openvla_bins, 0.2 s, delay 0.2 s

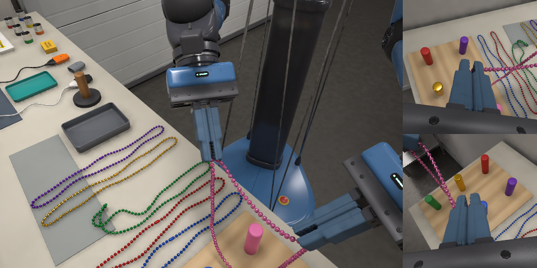R 14 26 433, 15 99 -8, -98 14 -13, 5. L 124 115 348, -77 54 34, -20 -71 67, 5. Camera 662, 0 -69 -73

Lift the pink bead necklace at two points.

131 140 150 128 128 128 0 134 144 148 128 129 127 0
